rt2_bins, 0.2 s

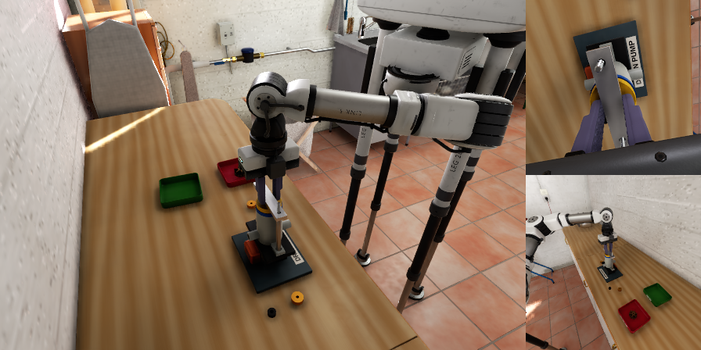R 737 -55 1119, 0 0 -100, -92 40 0, 23. Base. Camera 1114 306 1561, -57 -57 -60, -70 72 -2

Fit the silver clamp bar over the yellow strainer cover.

0 128 128 127 128 128 128 162 128 128 128
